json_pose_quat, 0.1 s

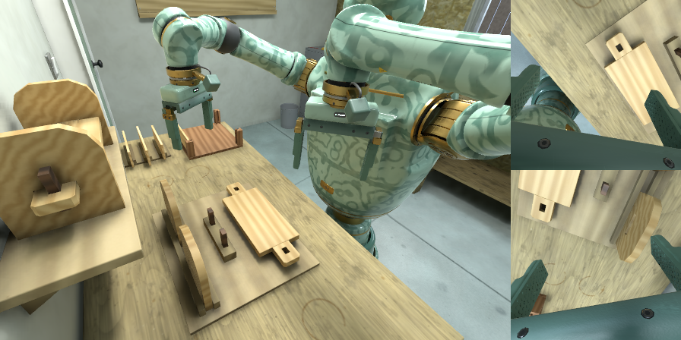R 535 -96 285, -1 0 -100, 83 55 -1, 108. L 365 179 294, 6 5 -100, 67 -74 0, 110. Base. Camera 682 455 555, -41 -72 -56, -87 50 0
{"right": {"position": [0.535, -0.096, 0.285], "rotation": [0.006, -0.474, -0.880, 0.001], "gripper": 0.108}, "left": {"position": [0.365, 0.179, 0.294], "rotation": [0.013, -0.932, -0.359, -0.036], "gripper": 0.110}, "base": [0.000, 0.000, 0.000]}

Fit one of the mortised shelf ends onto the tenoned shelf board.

{"right": {"position": [0.577, -0.098, 0.234], "rotation": [0.005, -0.606, -0.795, -0.004], "gripper": 0.101}, "left": {"position": [0.379, 0.168, 0.232], "rotation": [0.012, -0.884, -0.467, -0.022]}}
